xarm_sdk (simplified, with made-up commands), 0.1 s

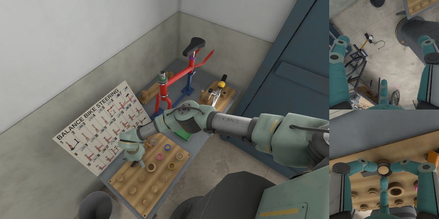R 545 -93 25, 0 0 -100, -76 -65 0, 30, tips 0 -24 133, 20 11 132, -20 11 133. L 408 351 593, 0 0 -100, 0 -100 0, 142, tips 0 82 147, 71 -41 147, -71 -41 147. Base. Camera 246 47 897, 34 -45 -82, -82 -57 -3
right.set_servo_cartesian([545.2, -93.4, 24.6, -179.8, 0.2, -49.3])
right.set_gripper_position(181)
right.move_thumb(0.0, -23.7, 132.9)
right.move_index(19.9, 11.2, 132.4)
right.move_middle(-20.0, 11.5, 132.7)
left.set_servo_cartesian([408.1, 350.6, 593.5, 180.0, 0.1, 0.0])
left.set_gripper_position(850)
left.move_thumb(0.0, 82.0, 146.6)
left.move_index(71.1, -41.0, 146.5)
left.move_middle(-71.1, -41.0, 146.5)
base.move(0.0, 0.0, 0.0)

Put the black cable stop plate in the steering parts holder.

right.set_servo_cartesian([545.1, -93.7, 23.8, -179.9, 0.1, -49.4])
right.set_gripper_position(93)
right.move_thumb(0.0, -20.6, 132.0)
right.move_index(15.9, 8.2, 130.5)
right.move_middle(-15.9, 9.5, 130.7)
left.set_servo_cartesian([408.3, 350.4, 593.4, 180.1, 0.1, 0.0])
base.move(-0.1, -0.1, 0.0)
